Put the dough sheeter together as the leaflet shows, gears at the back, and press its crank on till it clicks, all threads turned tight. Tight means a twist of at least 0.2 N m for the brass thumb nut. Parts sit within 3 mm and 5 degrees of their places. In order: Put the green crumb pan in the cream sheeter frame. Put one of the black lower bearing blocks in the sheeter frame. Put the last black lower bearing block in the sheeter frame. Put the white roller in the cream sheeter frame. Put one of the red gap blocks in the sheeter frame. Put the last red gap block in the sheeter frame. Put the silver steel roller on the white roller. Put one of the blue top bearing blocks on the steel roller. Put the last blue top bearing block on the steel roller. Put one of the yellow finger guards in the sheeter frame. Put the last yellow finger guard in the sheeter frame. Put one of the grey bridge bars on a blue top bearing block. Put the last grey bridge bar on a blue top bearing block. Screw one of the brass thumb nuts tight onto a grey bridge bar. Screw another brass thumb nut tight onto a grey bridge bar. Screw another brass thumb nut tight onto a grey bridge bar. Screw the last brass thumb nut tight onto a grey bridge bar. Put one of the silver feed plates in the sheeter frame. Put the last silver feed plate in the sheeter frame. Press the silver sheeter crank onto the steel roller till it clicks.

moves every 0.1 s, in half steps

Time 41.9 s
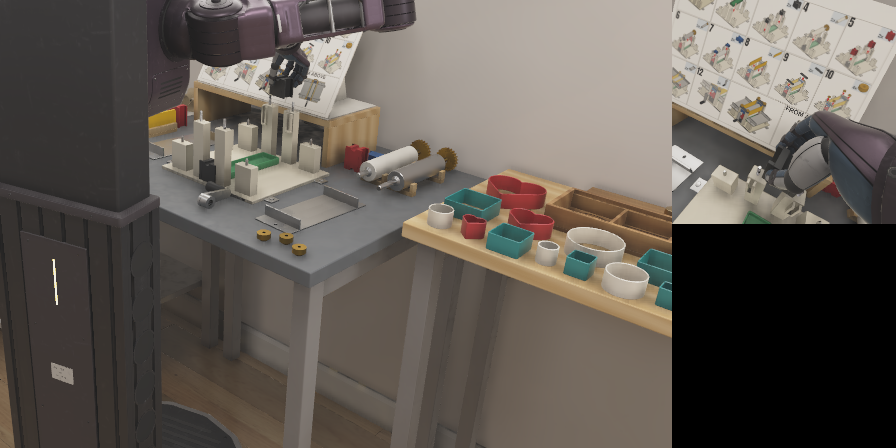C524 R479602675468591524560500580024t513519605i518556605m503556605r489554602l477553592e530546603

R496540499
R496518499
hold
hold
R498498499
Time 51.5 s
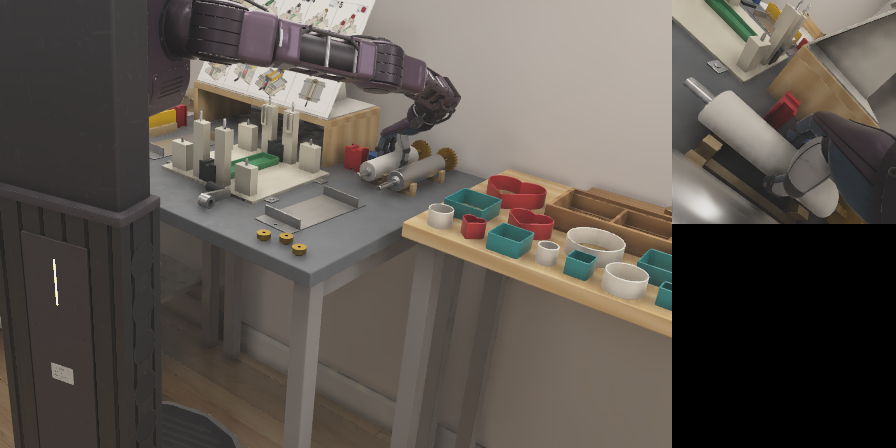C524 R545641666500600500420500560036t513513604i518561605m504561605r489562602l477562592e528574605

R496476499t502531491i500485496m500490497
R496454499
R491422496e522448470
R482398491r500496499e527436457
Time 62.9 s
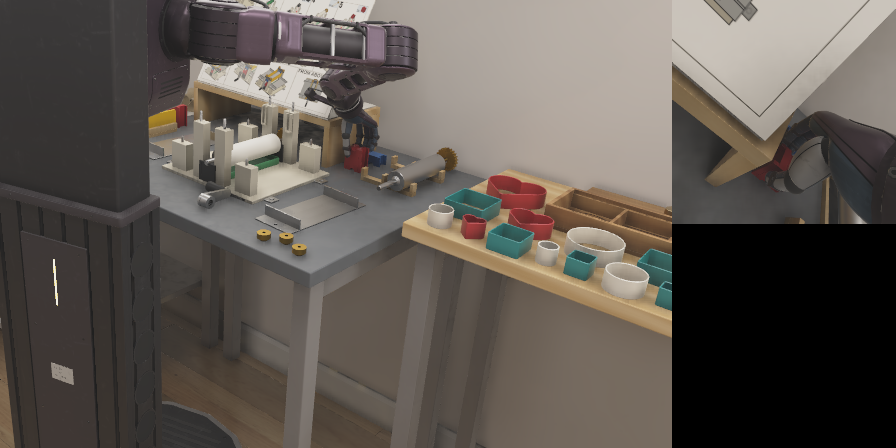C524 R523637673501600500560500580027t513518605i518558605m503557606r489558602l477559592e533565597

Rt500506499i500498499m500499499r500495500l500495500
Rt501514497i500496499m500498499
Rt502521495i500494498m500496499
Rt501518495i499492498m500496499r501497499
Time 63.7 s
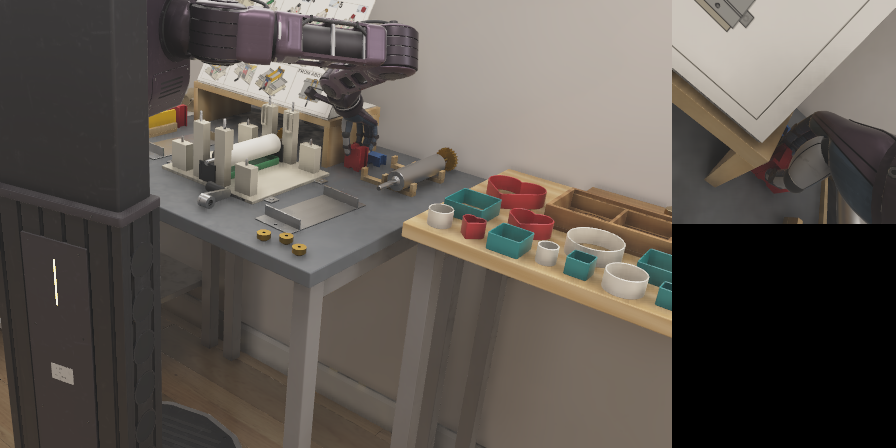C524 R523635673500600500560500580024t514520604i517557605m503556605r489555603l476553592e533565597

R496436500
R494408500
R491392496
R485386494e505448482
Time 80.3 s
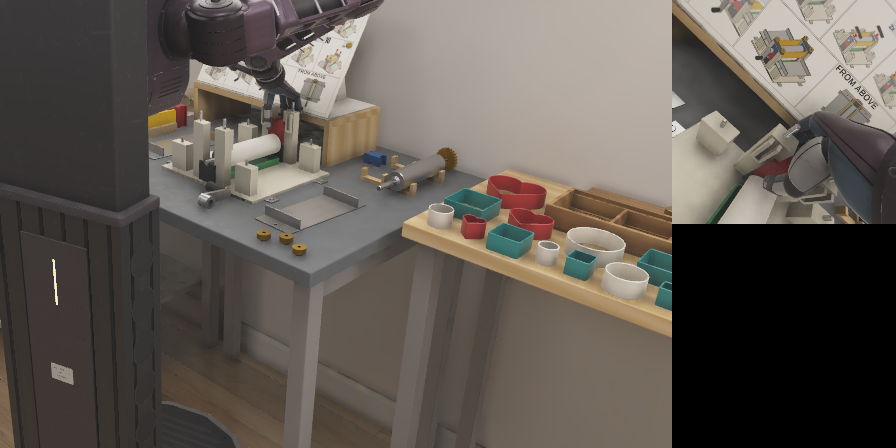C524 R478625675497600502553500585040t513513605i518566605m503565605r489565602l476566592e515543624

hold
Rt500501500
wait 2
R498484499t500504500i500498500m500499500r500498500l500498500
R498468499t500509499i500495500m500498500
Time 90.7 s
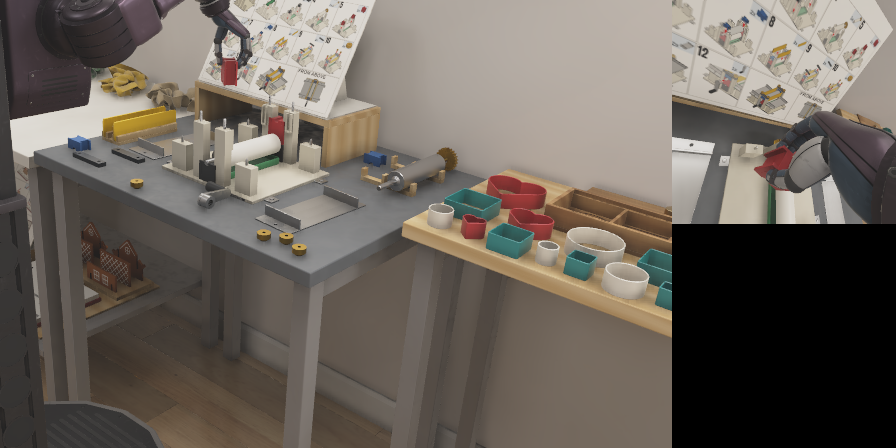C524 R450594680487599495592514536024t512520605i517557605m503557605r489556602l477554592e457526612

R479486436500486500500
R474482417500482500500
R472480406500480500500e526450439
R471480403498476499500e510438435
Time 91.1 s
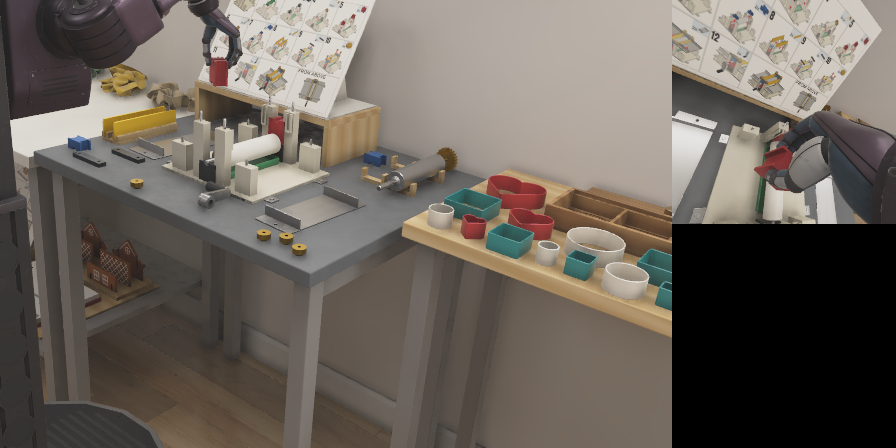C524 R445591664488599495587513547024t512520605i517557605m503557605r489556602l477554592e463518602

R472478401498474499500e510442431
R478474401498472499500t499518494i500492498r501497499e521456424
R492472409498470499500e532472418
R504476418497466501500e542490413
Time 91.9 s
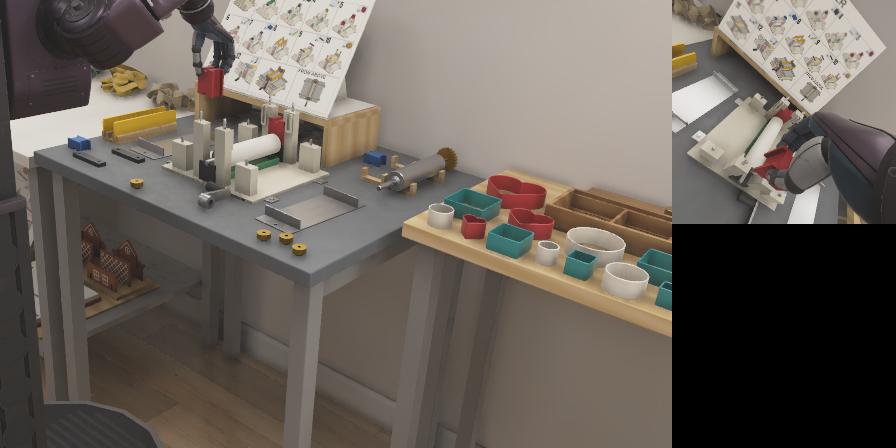C524 R446591633492599490561513578024t512521604i517558605m503557605r490556602l477555592e477514575

R501572496500496500500
R498548499
R496524499
hold
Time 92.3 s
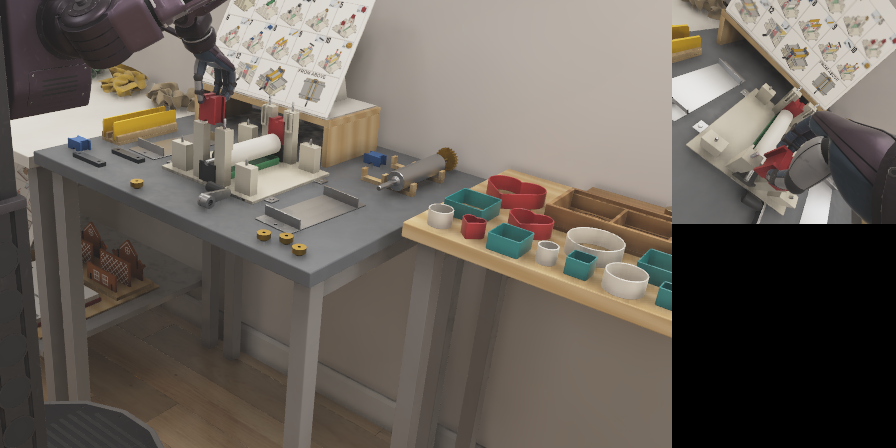C524 R446603633492599490560513579024t512521604i517558605m503557605r490556602l477555592e480521580

R498500499
hold
hold
R497500501501498498500
R497504503501492496500
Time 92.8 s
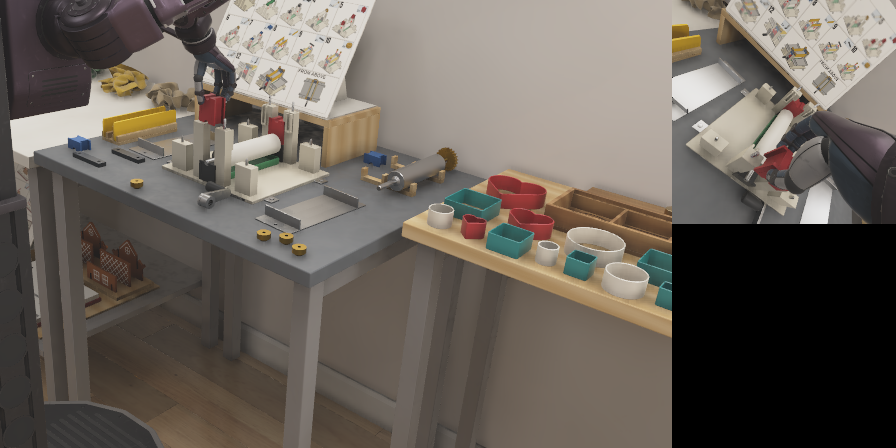C524 R447603633492599490559513579024t512521604i517558605m503557605r490556602l477555592e480522580

R497508503501490496500
R497508501501492498500
R498508499501496498500e499502504
R498508499t500517495l499500500e495500507
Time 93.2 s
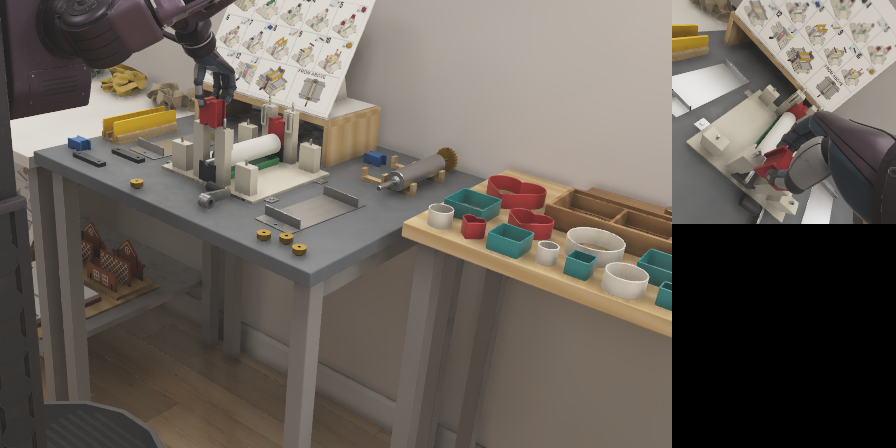C524 R447605633495599490555511583024t512521604i517558605m503557605r490556602l477555592e481523581

R496508500
R496508500
R498506499
hold
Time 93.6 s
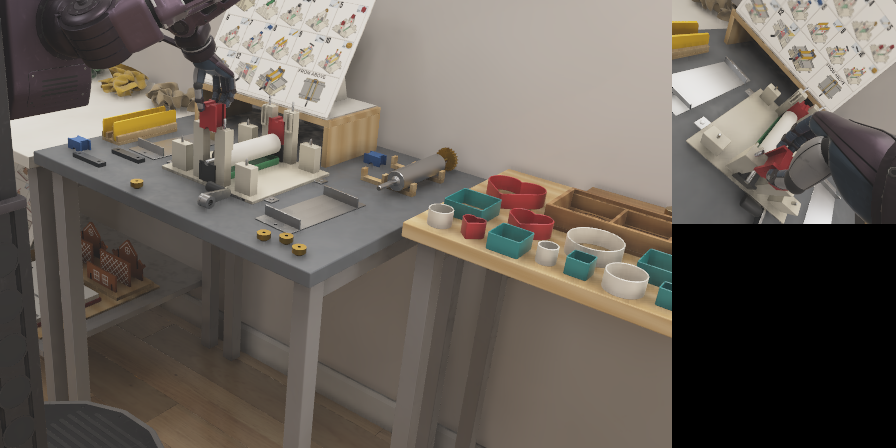C524 R446606633495599490555511583024t512521604i517558605m503557605r490556602l476555592e481524582

hold
hold
R497514501
R497532501
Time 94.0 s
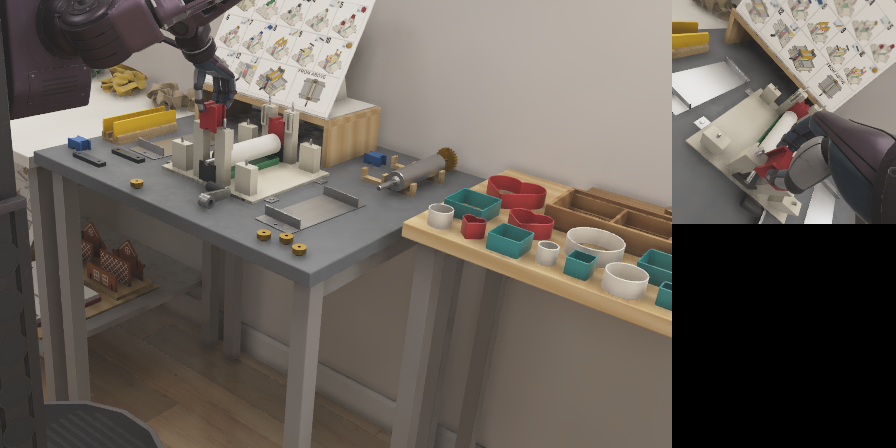C524 R447607633495599490555511583024t512521604i517558605m503557605r490556602l476555592e481524583

R497544501
R498546499
R498548499
R496546499
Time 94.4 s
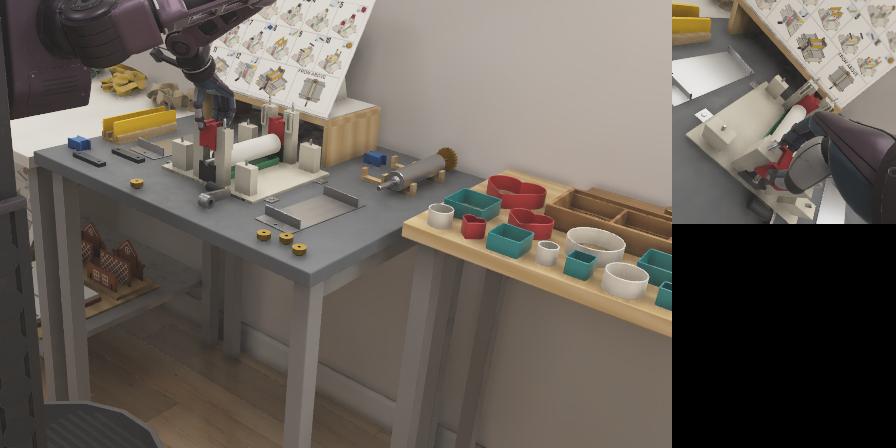C524 R447617633495599490555511583024t512521604i517558605m503557605r490556602l476555592e483533587

R496540499e499528519
R496530499e499520515
R496516499
hold
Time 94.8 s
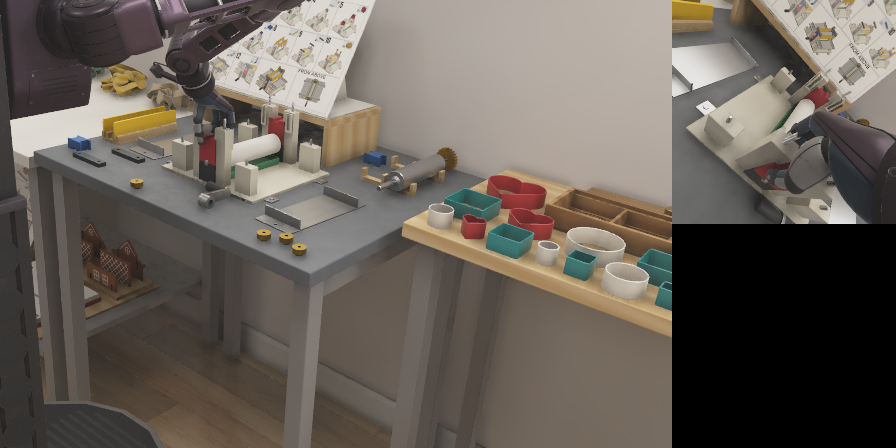C524 R446624633495599490555511583024t512521604i517558605m503557605r490556602l476555592e483538590

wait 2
Rt500509498i500496499m500497499r500498499
R498498499t500499500i500499500m500499500r500499500
Rt500498500i500502500m500502500r500502500l500502500
Rt500496500i500504500m500504500r500504500l500504500
Rt500494500i500507500m500508500r500506500l500511500
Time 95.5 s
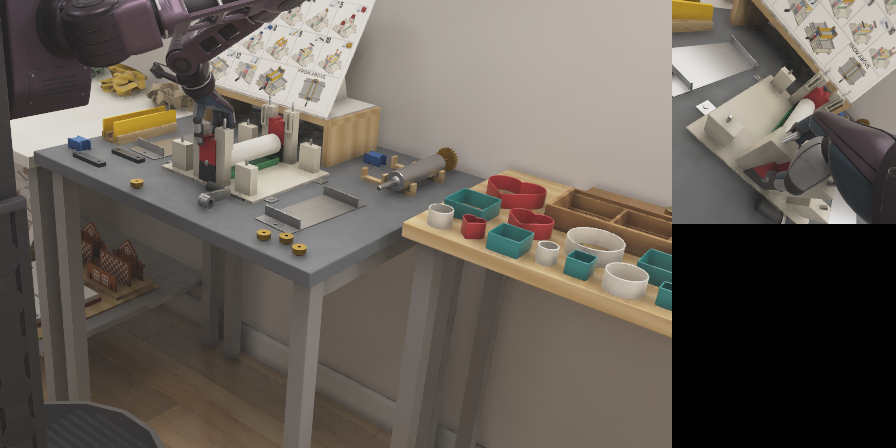C524 R447624633495599490555511583030t513518604i518561605m503560605r490559602l476558592e483538590

Rm500506500r500508500l500511500
Ri500503500
Rt500499500r500503500
hold
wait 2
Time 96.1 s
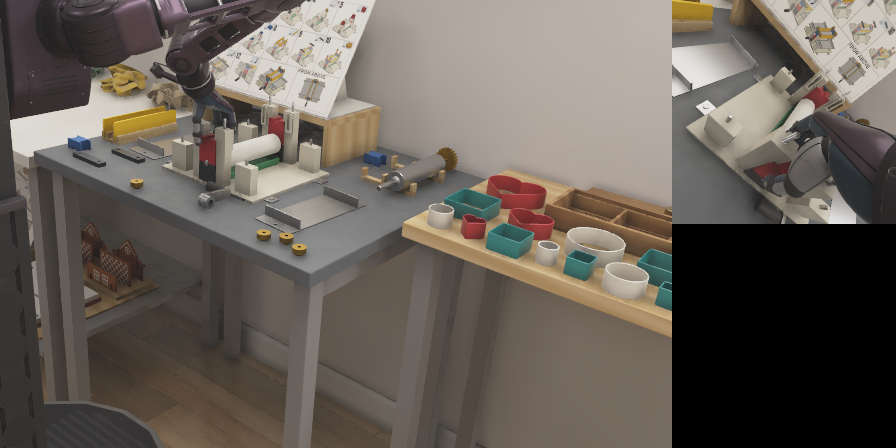C524 R447624633495599490555511583039t513513604i518565605m503565605r490566602l476567592e483538590

R497478501t500492500i500508500m500508500r500508500l500508500
R497452501
R497422501
R497406501e485422460
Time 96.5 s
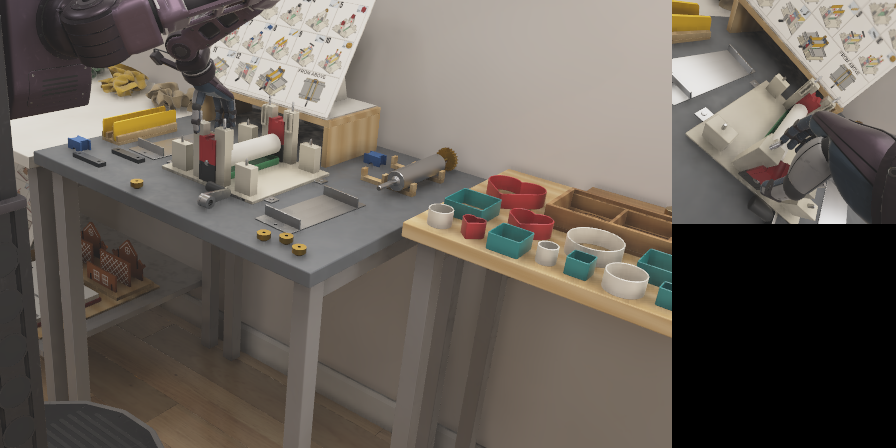C524 R447615633495599491555511583053t513507604i518573605m503573605r489573602l477574592e482531586

R496418499
R496440500
R497470501
R499488502
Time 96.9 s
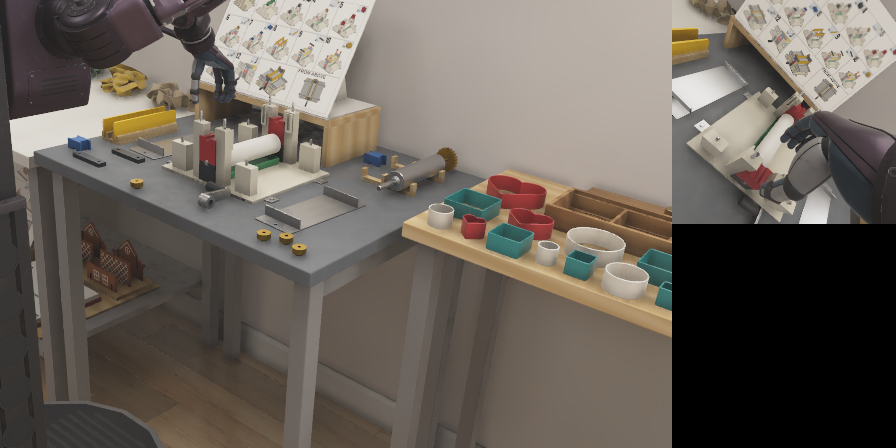C524 R446602633495599490555511583055t513506604i518573605m503573605r489573602l477574592e480520580

hold
hold
hold
B503499500
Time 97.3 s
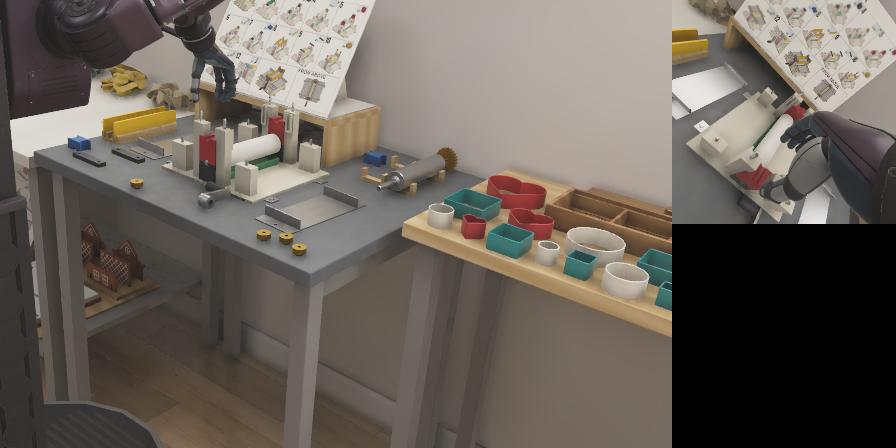C524 R446602633495599490555511583055t513506604i518573605m503573605r489573602l477574592e480520580

B512495500
B525490499
B537486499
B546482499
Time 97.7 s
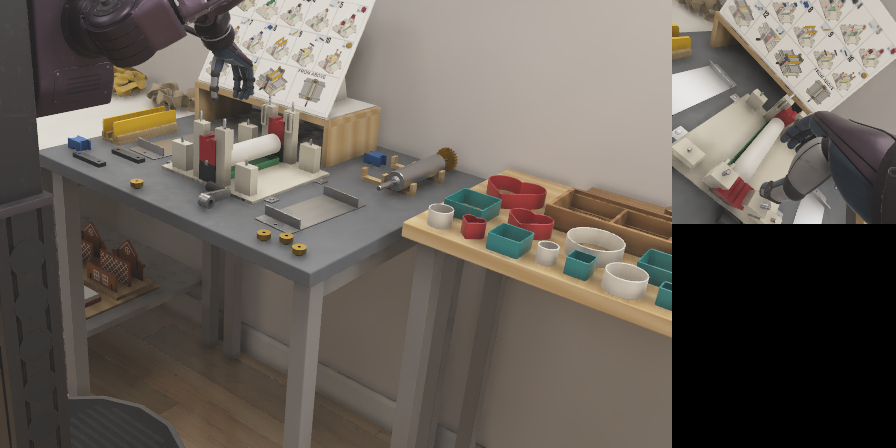C524 R458601640495599491555511583055t513506604i518573605m503573605r489573602l477574592e489520585

B552479498
B555478498
B554479499
B551480499
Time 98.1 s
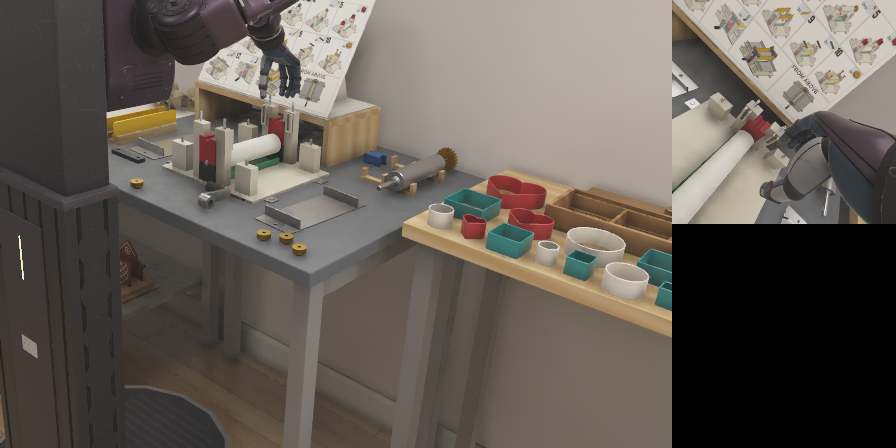C524 R481602654495599490556511582055t513506604i518573605m503573605r489573602l477574592e511520598

B545482498
B535486499
B524491499
B511496500
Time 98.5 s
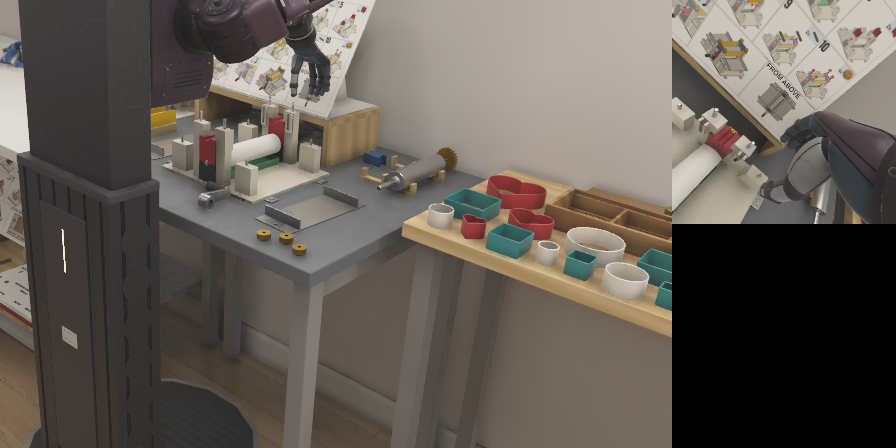C524 R494602661495599490556511582055t513506604i518573605m503573605r489573602l477574592e525520607

hold
hold
hold
hold
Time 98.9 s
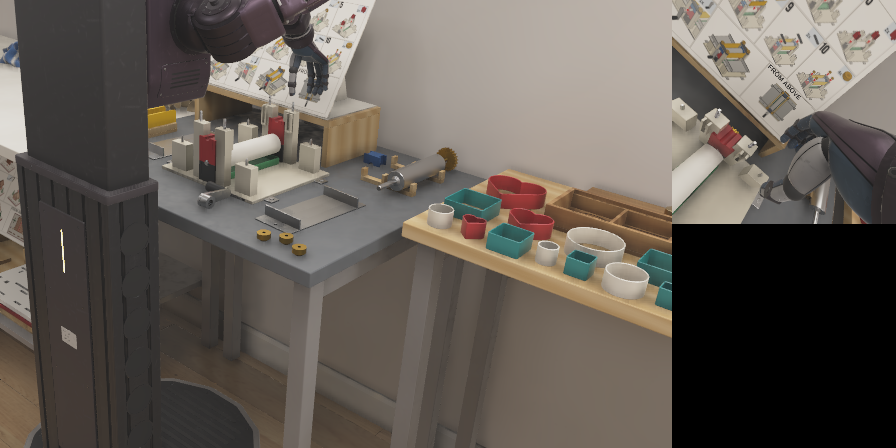C524 R493601661495599490556511582055t513506604i518573605m503573605r489573602l477574592e526520607

hold
hold
hold
R507502498500492500500
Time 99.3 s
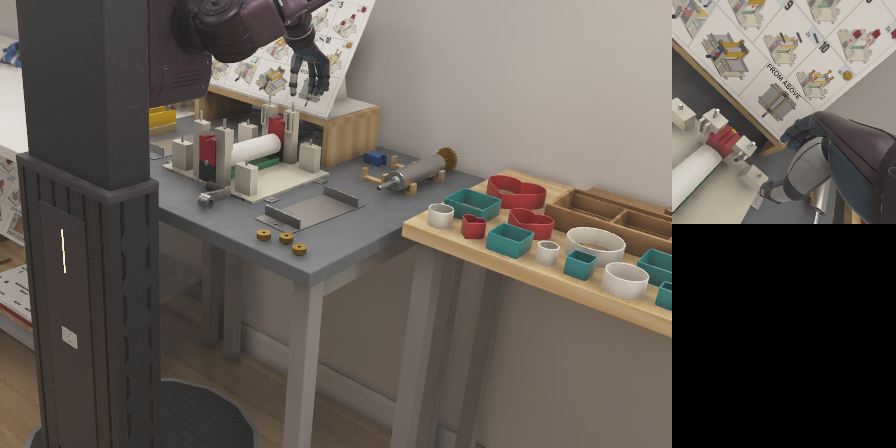C524 R493602661495599490555511583055t513506604i518573605m503573605r489573602l477574592e526520607

R522506498502484501500e527528463
R540512496502474501500e545552438
R552516494504466501500e549566422
R556516494504462500500e543568416
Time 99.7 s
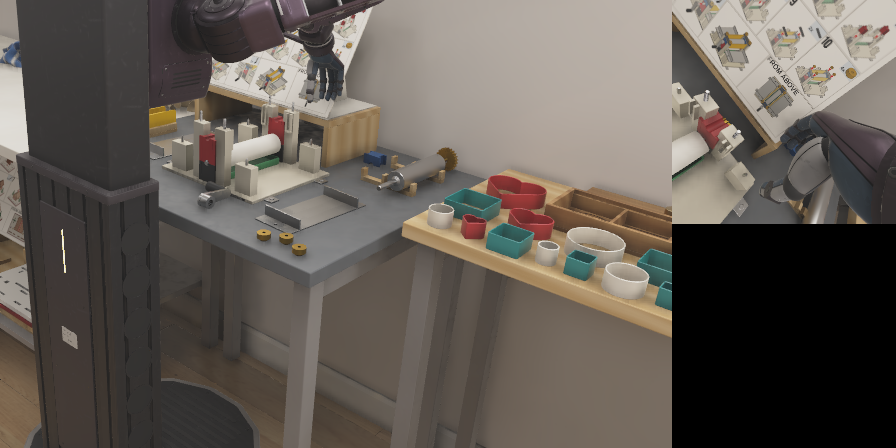C524 R502604660496600491537510592055t513506604i518573605m503573605r489573602l477574592e533529596

R556516494504460500500e532566418
R556516494504460500500e520556426
R557518492502460501500e512544436
R557518492502460501500e507538447
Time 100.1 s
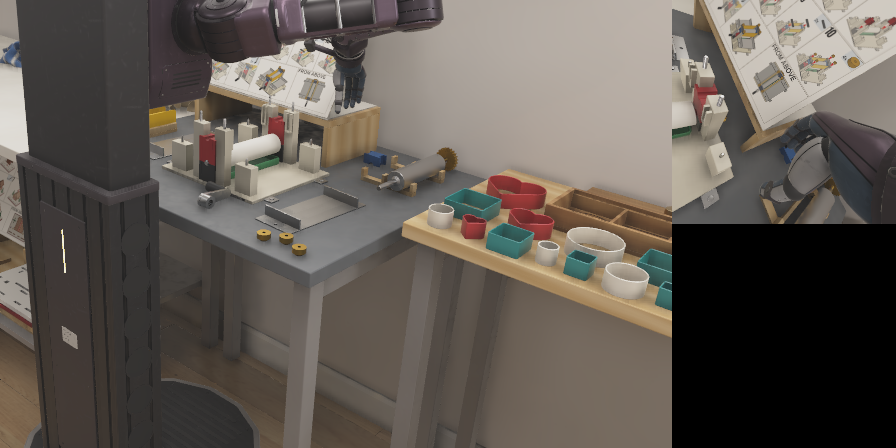C524 R515608659498600492509508599055t513506604i518573605m503573605r489573602l477574592e538541581

R558516494503460499500e505532459
R558516494504460500500e503532469
R558516494504460500500e502532477
R559518493503460499500
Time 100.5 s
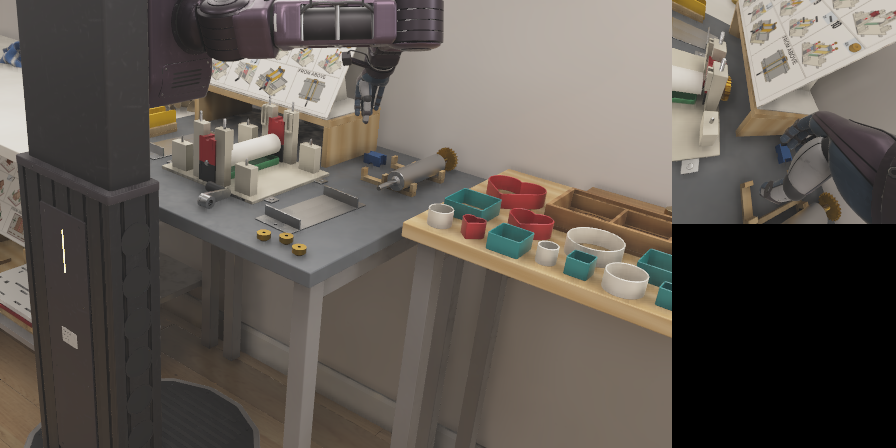C524 R528612657499600494481506598055t513506604i518573605m503573605r489573602l477574592e539548574

R559516493503460499500
R558516494504460500500
R558516494504460500500
R556518494504460500500
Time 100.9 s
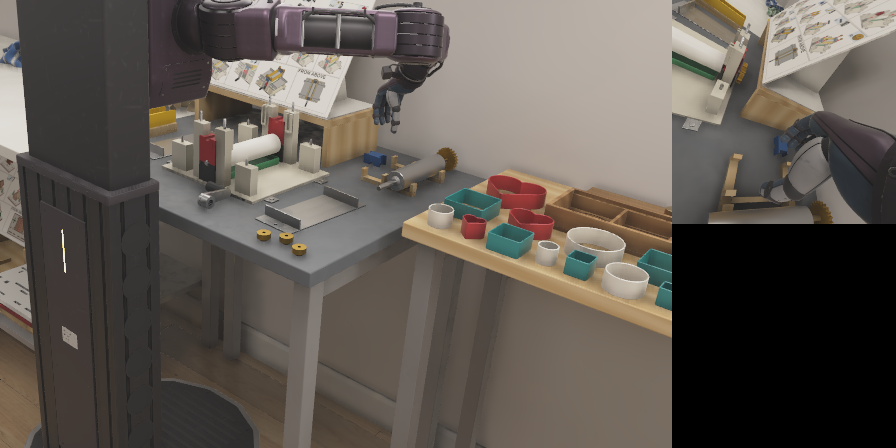C524 R540616656500600497454503589055t513506604i518573605m503573605r489573602l477574592e540553575

R556518494503458499500
R558518494503458499500
R558518494503460499500
R556530494503462499500
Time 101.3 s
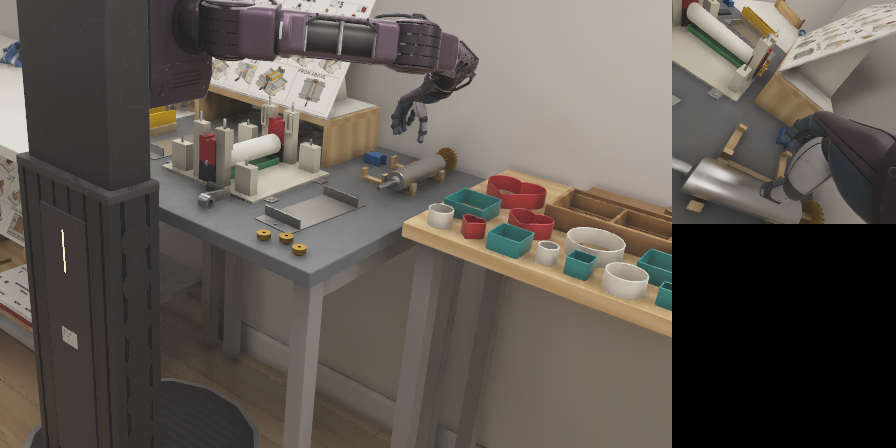C524 R553620655500600499430501571055t513506604i518573605m503573605r489573602l477574592e540559583

R552544494503464499500
R534550496502476501500
R513546499501488498500
R503528499
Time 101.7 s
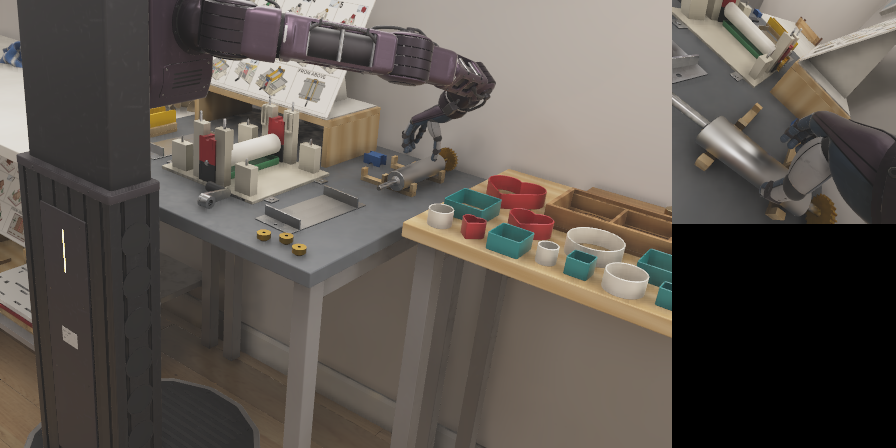C524 R559630654499600500420499560055t513506604i518573605m503573605r489573602l477574592e539567594

hold
hold
hold
R498520499
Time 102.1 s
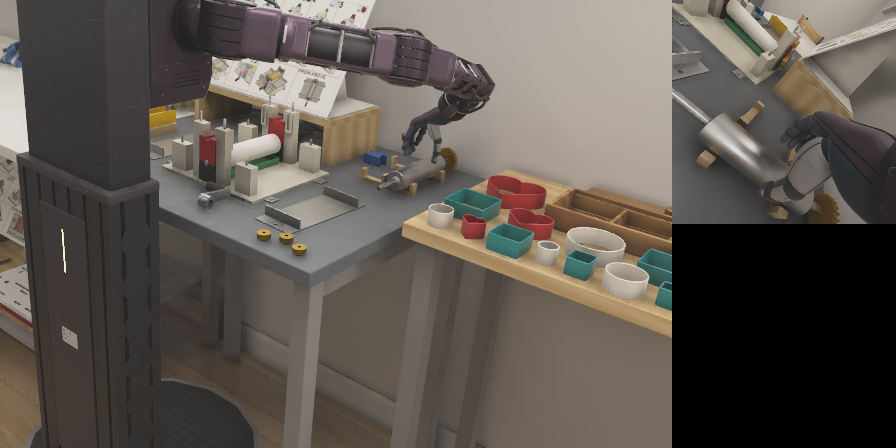C524 R559630654500600500420500560055t513506604i518573605m503573605r489573602l477574592e538567595

R498540499e495518518
R497548501
R497542501500502500500
R498524499
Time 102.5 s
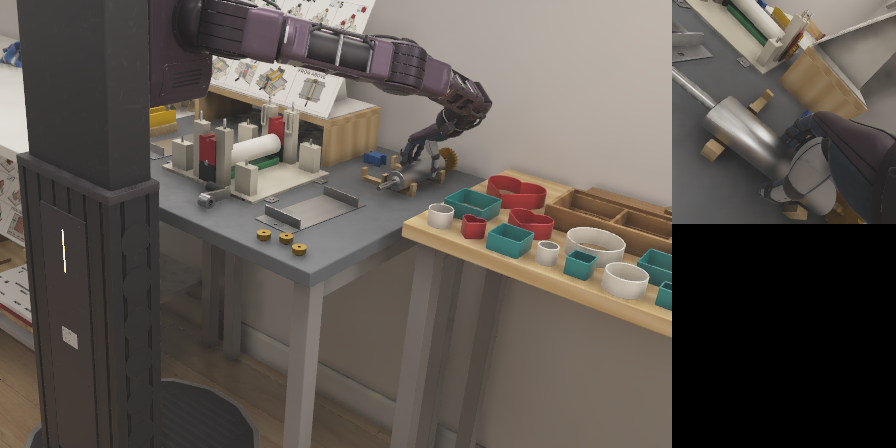C524 R559640654500600500420500561055t513506604i518573605m503573605r489573602l477574592e537572598

R498508499500500500500
hold
R496498500
hold
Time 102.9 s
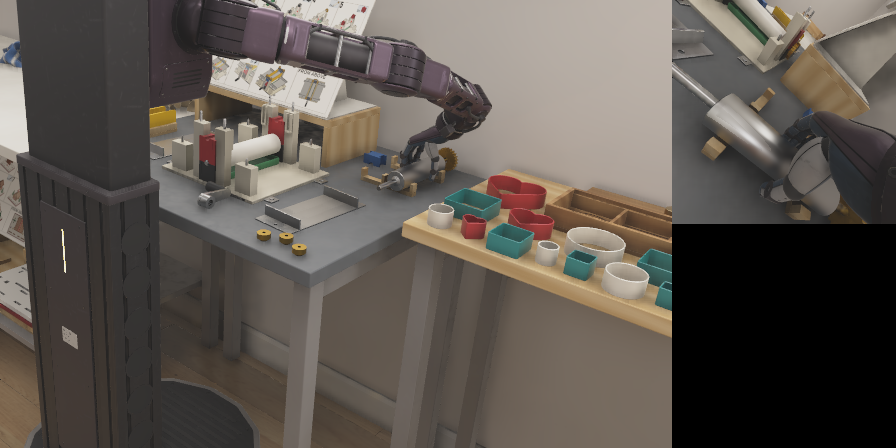C524 R559640654500600500420500560055t513506604i518573605m503573605r489573602l477574592e537573599

hold
Rt500506500i500495500m500495500r500495500l500497500
Rl500497500
Rt500506500i500495500m500495500r500495500l500498499
Rt500505500i500495500m500495500r500495500l500501499
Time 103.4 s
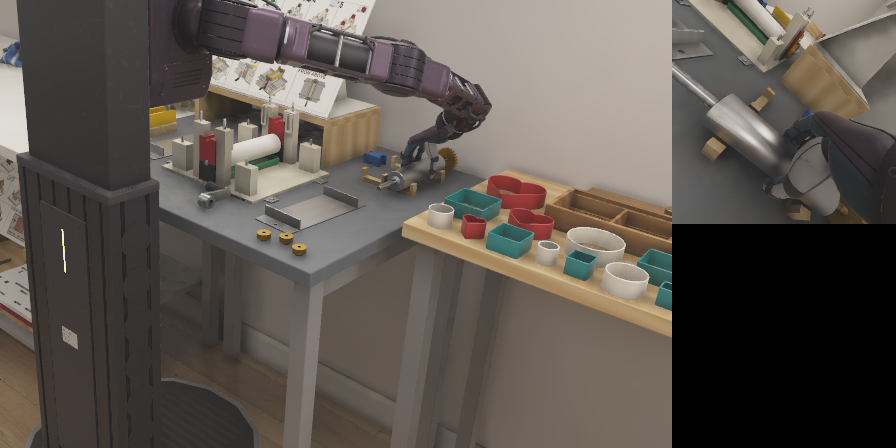C524 R559640654500600500420500560045t513511604i518569605m503569605r490569602l478569593e537573599

Rt500504500i500495500m500495500r500495500l499502498
Rt500504500i500495500m500495500r500495500l499504499
Rt500499500i500495500m500495500r500495500l499506498
Rt500505500i500498500m500499500r500499500l500503499
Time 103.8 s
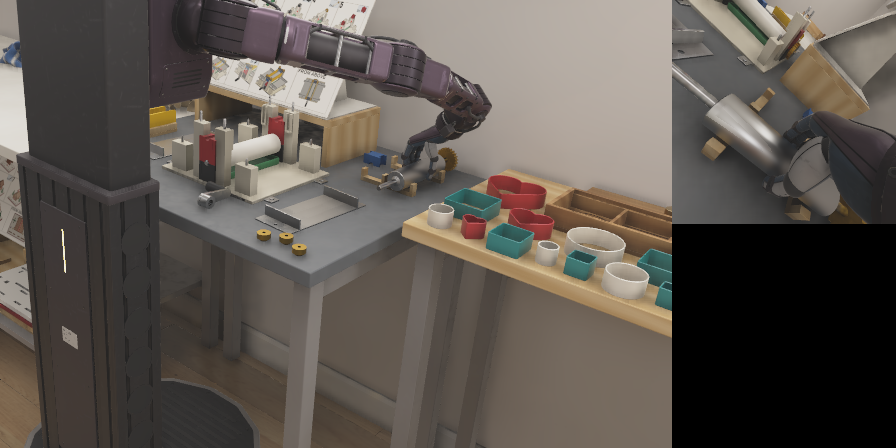C524 R559640654500600500420500560039t513512604i518564605m503564606r489565602l477572592e537573599

Rt501517497i500493499m500497499r500498499
Rt502529492i500488497m501495498r500497499l500499500
R498486499t502530491i500486496m501492497r500496499l500498500
R496464499t502530491i499483496m501490497
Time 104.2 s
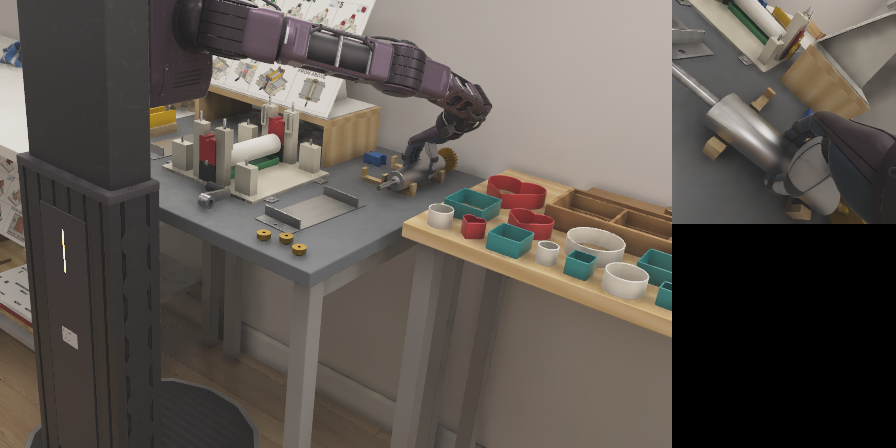C524 R559640654500600500420500560036t513515604i518564605m504564605r489565602l477572592e537573598

R492432499
R482404497l500498500
R464388493i500483496e515434446
R443390487e511434433
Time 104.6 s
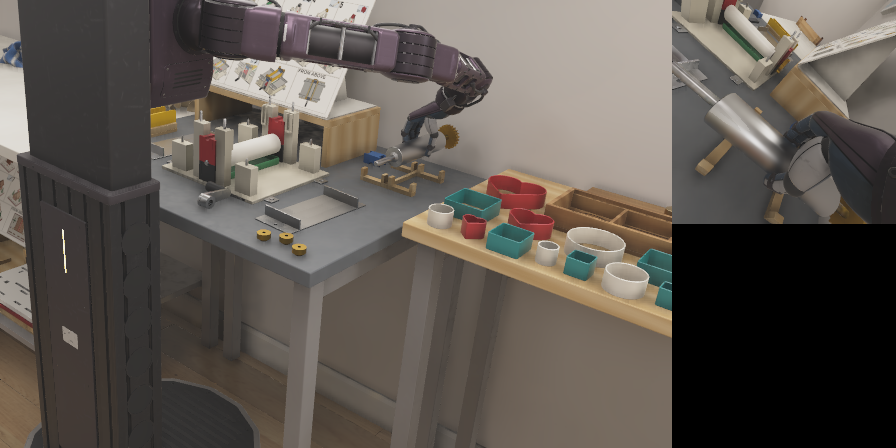C524 R556624653500600500420500560036t513515604i517564605m504564605r489565602l477570592e540563590

R422410481e502448428
R406434477r501495499l500498500
R393452476
R387462476
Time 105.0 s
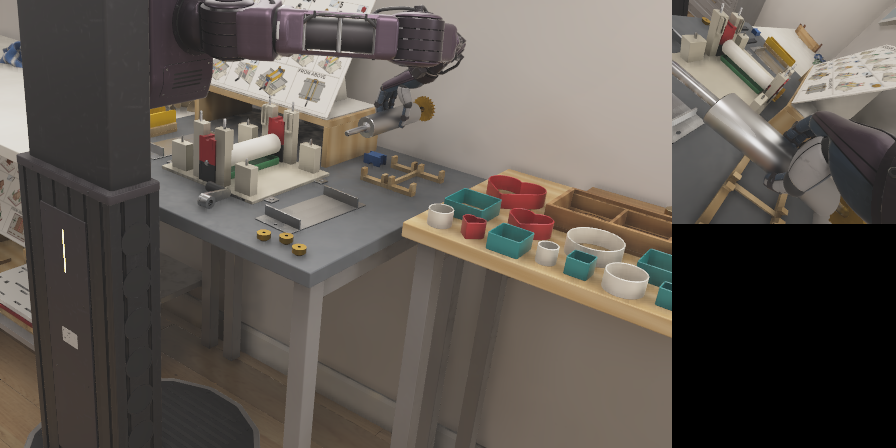C524 R538610649501600500420500560036t513515604i518563605m504564605r490565602l477568592e540554575

R386468478
R386470480l500498500
R384468483e495482481
R385468488
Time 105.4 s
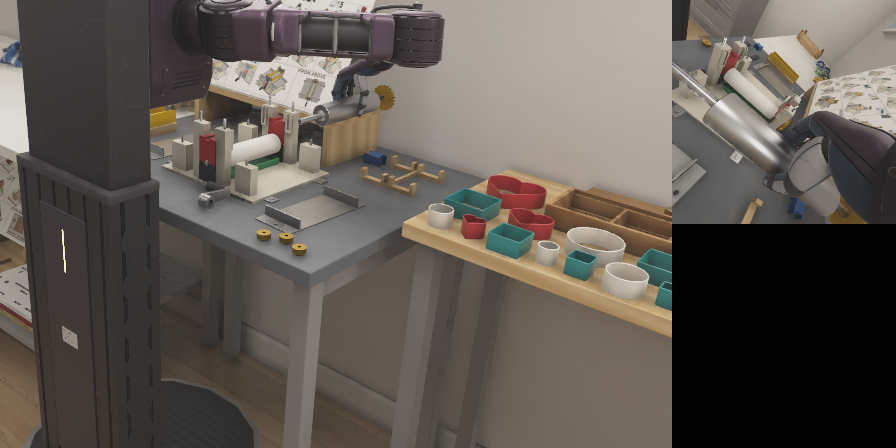C524 R515604644501600500420500560036t513515604i518563605m504564605r490565602l477566592e539552567

R384466496
R385466503m500490498r500496500l500498500
R385464514
R388464523
